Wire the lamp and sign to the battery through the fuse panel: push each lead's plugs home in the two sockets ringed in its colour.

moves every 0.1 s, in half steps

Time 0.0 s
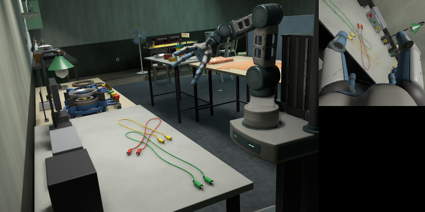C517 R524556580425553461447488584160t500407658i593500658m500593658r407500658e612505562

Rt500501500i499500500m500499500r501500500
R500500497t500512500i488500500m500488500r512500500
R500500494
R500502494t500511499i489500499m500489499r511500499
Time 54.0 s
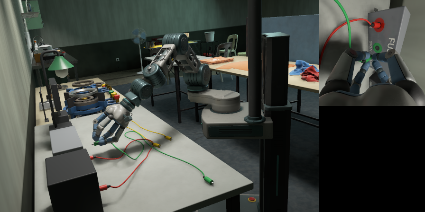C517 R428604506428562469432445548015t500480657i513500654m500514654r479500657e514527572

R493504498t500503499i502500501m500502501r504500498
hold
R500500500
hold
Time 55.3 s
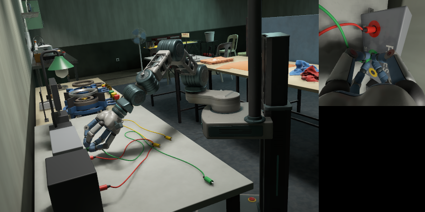C517 R420607500427562469432444548012t500481657i511500654m500512654r480500657e508532566

R490500498t500505498
R492498497r508500497
R493498496
R490498498t500507498i497500499m500497499r510500496
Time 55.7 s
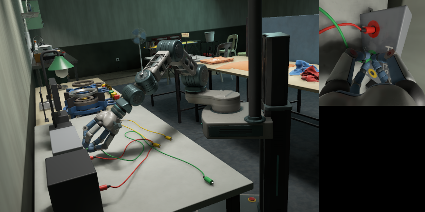C517 R419607499428562470432444548012t500481657i511500654m500512654r479500657e507532565

R490500501t500508497i496500498m500496498r512500495
R489500500t500508496i495500497m500495497r513500494
R492500497
R492500497499500501500i496500498m500496498
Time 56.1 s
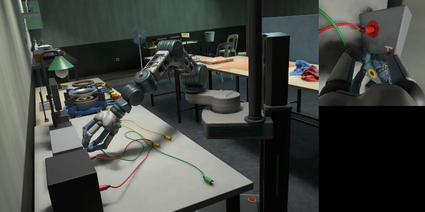C517 R419607499428562469432444548010t500482656i510500653m500511653r480500656e507532565

R492502500i496500498m500496498r513500494
Rt500509496i493500497m500493497r516500493
Rt500510496i492500496m500492496r516500492
hold
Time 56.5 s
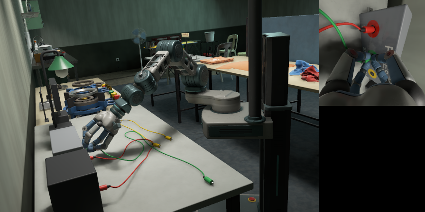C517 R419607499428562469432445548010t500482656i510500653m500511653r480500656e507532565

Ri494500496m500493496
Rt500508496i495500497m500495497r514500493
Rt500507497i496500498m500496498r513500495
Ri497500498m500497498r512500495
R497498500t500503498i502500500m500502500r507500497
